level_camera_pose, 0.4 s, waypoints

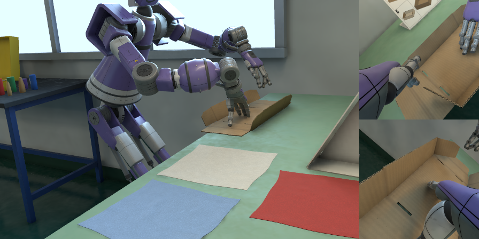R 177 419 1435, -5 99 -16, 43 16 89, 96, tips 15 -6 124, 24 142 99, 4 152 103, -14 134 107. L 289 326 1711, -8 99 10, -65 -13 75, 0, tips 55 -104 74, 21 -101 126, 4 -107 125, -14 -127 115. Base. Camera 1228, -2 27 96, 100 8 0
R544605609495599484543516589096t500500500i500500500m500500500r500500500 L572581678492599510435487575000t500500500i500500500m500500500r500500500 B500500500

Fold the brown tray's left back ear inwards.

R543608608491597480541522589096i500501499m503488511r503495504 L584581673494600507433491573000i500496499m499500500r500498499
